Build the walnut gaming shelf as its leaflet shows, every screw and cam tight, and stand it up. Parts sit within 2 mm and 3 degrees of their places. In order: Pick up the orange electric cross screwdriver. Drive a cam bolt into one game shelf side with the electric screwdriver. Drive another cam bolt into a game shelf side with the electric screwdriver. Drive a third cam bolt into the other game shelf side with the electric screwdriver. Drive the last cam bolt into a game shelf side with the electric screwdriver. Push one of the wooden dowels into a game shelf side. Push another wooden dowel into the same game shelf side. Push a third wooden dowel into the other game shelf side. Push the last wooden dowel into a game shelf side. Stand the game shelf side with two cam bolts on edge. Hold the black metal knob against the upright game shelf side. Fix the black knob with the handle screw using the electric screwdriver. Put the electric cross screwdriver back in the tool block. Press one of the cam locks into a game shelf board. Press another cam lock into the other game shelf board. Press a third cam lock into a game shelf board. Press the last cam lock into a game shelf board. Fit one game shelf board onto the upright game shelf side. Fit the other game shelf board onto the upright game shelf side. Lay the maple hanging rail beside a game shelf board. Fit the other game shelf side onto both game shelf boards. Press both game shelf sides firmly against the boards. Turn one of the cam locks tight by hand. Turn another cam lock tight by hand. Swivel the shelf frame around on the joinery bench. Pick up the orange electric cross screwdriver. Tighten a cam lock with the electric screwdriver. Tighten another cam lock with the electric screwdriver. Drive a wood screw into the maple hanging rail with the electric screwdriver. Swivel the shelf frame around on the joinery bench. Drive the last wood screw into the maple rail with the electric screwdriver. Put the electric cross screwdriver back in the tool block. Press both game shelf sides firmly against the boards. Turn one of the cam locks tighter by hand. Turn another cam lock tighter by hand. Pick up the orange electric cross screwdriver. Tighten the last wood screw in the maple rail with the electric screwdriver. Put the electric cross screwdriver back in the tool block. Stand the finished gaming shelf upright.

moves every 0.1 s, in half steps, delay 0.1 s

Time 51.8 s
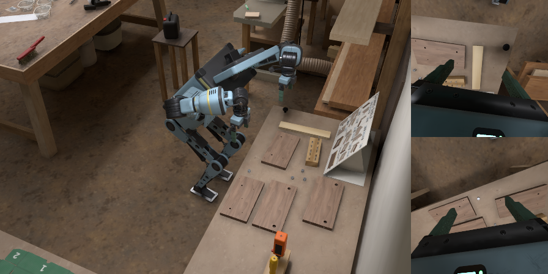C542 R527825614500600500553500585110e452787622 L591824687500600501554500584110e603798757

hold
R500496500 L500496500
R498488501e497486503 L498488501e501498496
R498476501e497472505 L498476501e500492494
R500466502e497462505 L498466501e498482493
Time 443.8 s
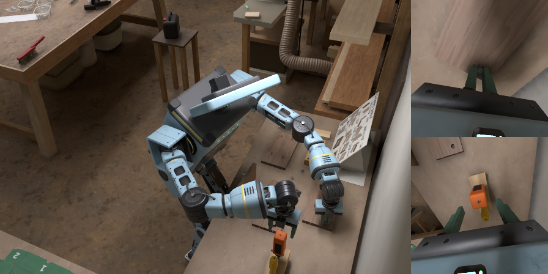C542 R555818469500600499590500457072e480777474 L613875519500600499599500489013e594799591

hold
L499508504
hold
L499510506
L498508508
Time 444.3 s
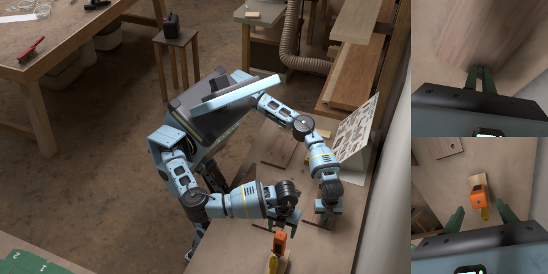C542 R555818469500600499590500457072e480777474 L612875519500600499599500489013e595799592

L500508508
L500508506
hold
L502508507
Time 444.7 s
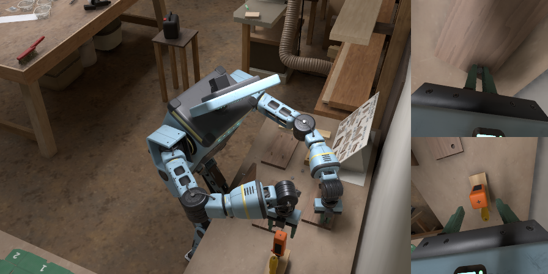C542 R555818469500600499590500457072e480777474 L612875520500600499599500489013e596799593

L504508507
hold
L507508506
L509508506
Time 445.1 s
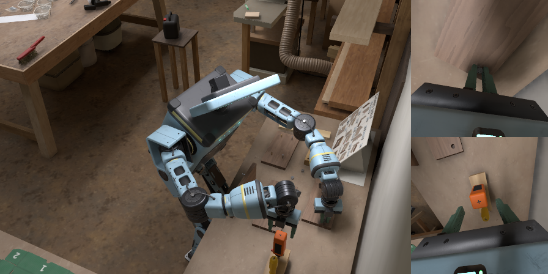C542 R555817469500600499590500457072e480777474 L612875520500600499599500489013e596799593

L509510504
L504508501
L504508499
L505508497
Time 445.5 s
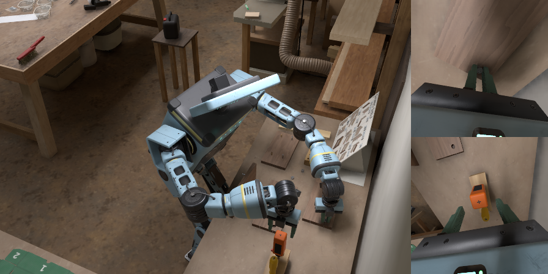C542 R555817469500600499590500457072e480777474 L613875521499600500599500489013e596799594

L505508495
hold
L503508495
L503508495
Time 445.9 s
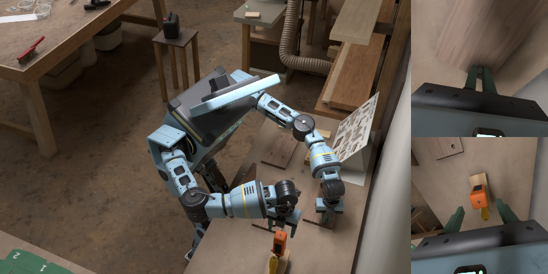C542 R555817469500600499590500457072e480777474 L614875520500600500599500489013e596799593

hold
L501508496
L501508494
L501508494
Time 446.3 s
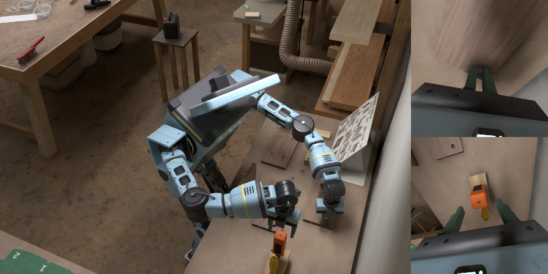C542 R555817469500600499590500457072e480777474 L614875520500600500599500489013e595800592

L500508494
hold
L497508495
L496508493
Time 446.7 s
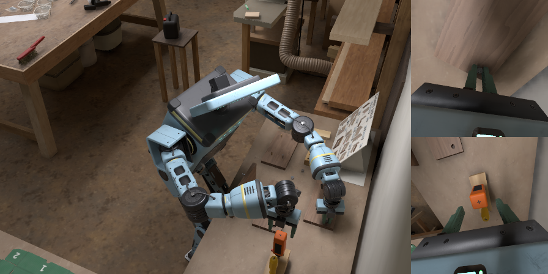C542 R555817469500600499590500457072e480777474 L614875519500600500599500489013e594800591

hold
L495508495
L494508499
L494508500
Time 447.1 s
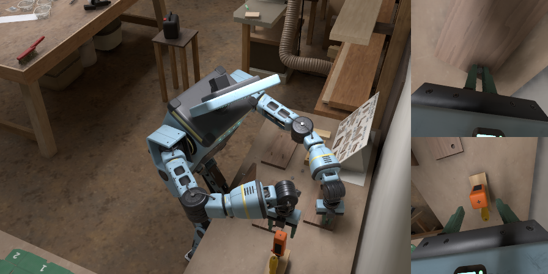C542 R555817469500600499590500457072e480777474 L614875518500600500599500489013e594800591

hold
L492508500
L490508500
L491510502
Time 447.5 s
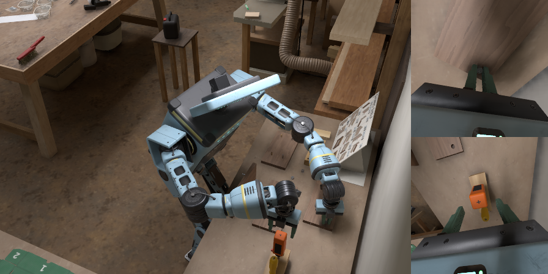C542 R555817469500600499590500457072e480777474 L613875518500600500599500489013e594800591

L495508503
hold
L497510503
L497508505
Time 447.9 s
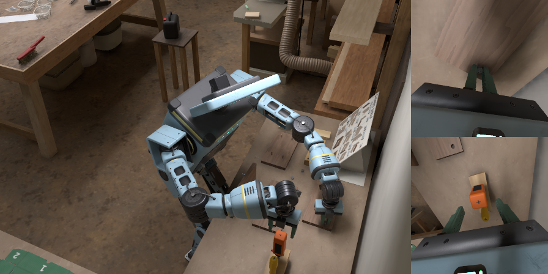C542 R555818469500600499590500457072e480777474 L613875518500600499599500489013e595800591

L494508507
L496510507
L499510506
L500508506
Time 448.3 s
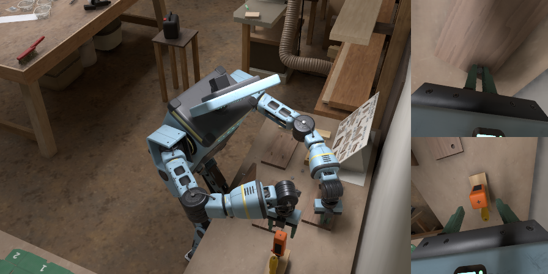C542 R555818469500600499590500457072e480777474 L612875519500600499599500489013e595799592

L502508509
L502510509
L504510507
L504508507
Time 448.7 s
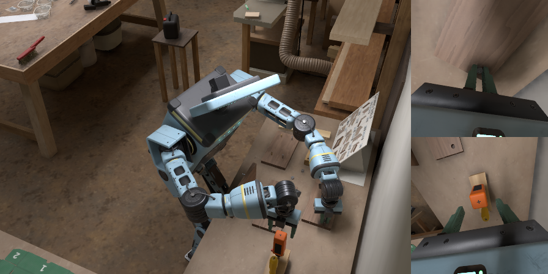C542 R555817469500600499590500457072e480777474 L612875520500600499599500489013e596799593

L507508506
L509510506
L509508504
L510508502
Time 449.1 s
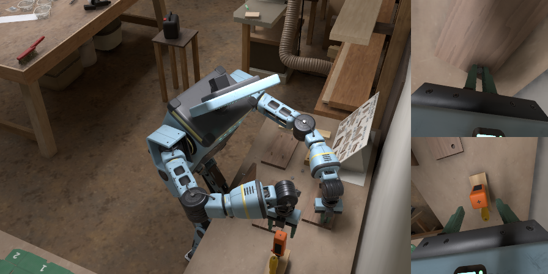C542 R555817469500600499590500457072e480777474 L613875520499600499599500489013e596799593

L509508498
L505508497
L497510495
L495508495500502500500
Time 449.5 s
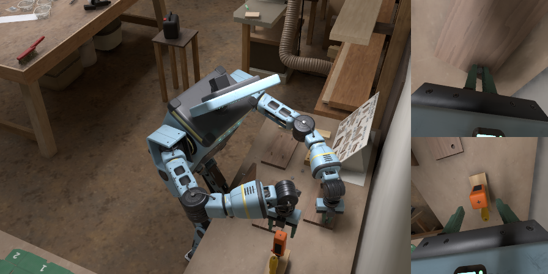C542 R555817469500600499590500457072e480777474 L614875520500600500599500490013e596800593

L491508494500506500500
L491508494500504500500
L491508494500498500500
L496508499500492500500
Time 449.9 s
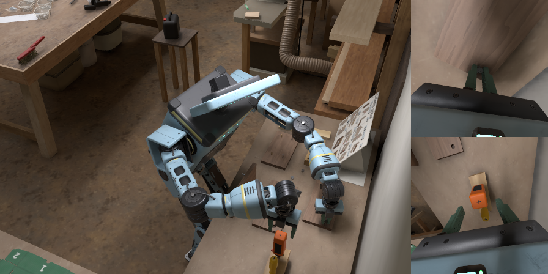C542 R555817469500600499590500457072e480777474 L613875519500600500599500488013e595800592

L498508501
L498508501500502500500
L498508501500508500500
hold
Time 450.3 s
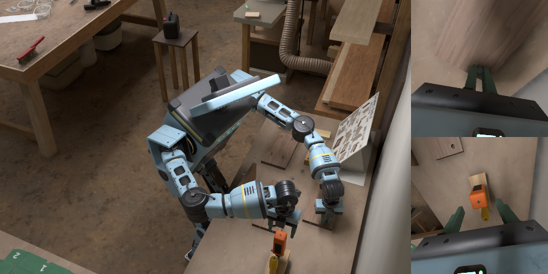C542 R555818469500600499590500457072e480777474 L613875519500600500599500488013e595800592

L497510503500500500500
L497510505500494500500
L499508506
hold
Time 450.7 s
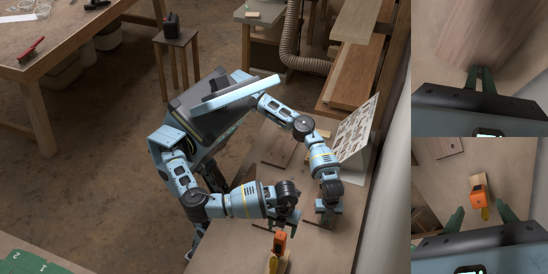C542 R555818469500600499590500457072e480777474 L613875519500600499599500490013e595800592

L499508506502504500500
L500510506502506500500
L503510505
L503508505500496500500
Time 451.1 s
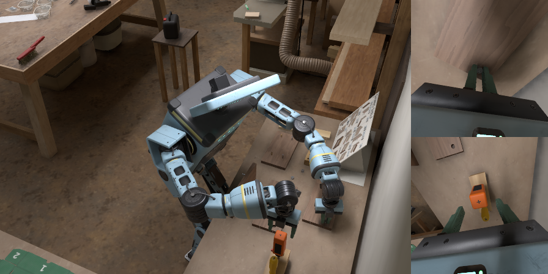C542 R555817469500600499590500457072e480777474 L613875520499600500599500488013e595800593

L505508505500492500500
L505510503502496500500
L506510501502504499500
L504508501500508498500
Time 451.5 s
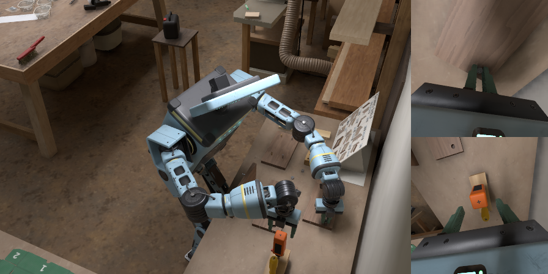C542 R555817469500600499590500457072e480777474 L613875520500600500599500489013e595800592

L502508499
L503508497500498500500
L503508497500492500500
L499508498
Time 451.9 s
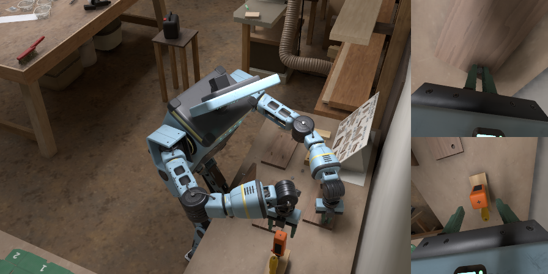C542 R555817469500600499590500457072e480777474 L613875520499600500599501489013e595800592

L497508497500502500500
L497508497500508500500
hold
L494508499498500500500
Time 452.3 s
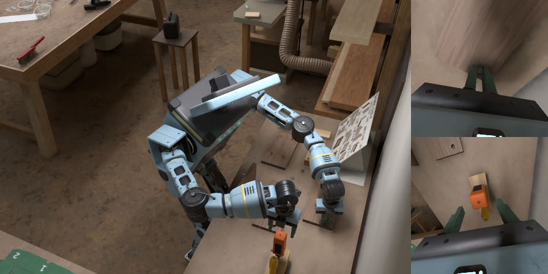C542 R555817469500600499590500457072e480777474 L613875520500600500599500488013e595800592

L492508498498494500500
L494508500500494500500
L496508501500500500500
L496508499500506500500
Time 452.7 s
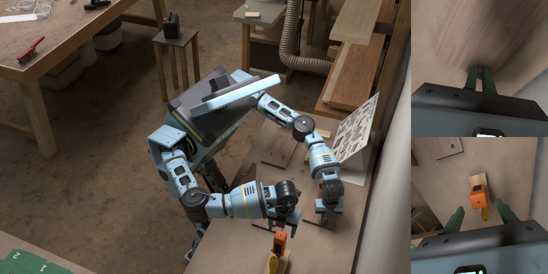C542 R555818469500600499590500457072e480777474 L613875520500600500600500491013e595800592

L498508501500508500500
L500508502500502500500
L500508500500496500500
L500508500500494500500
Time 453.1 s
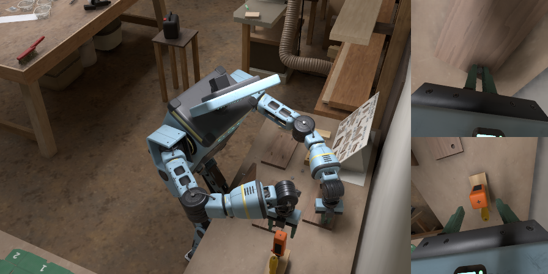C542 R555818469500600499590500457072e480777474 L613875520500600500599500488013e595800593

L502508499500498500500
L502508499500504500500
L502508499500506500500
L503508497
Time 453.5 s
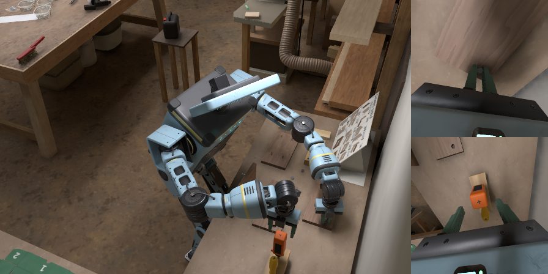C542 R555817469500600499590500457072e480777474 L613875520499600500599501488013e595801592

L503508495500496500500
L501508496498494500500
L499508498
L497508497500502500500
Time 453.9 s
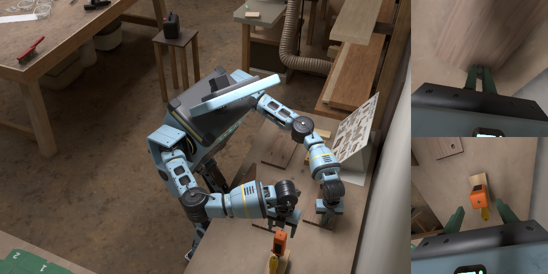C542 R555817469500600499590500457072e480777474 L613875519500600500600500490013e595801592

L494508499500506500500
L492506500
L492506500500500500500
hold
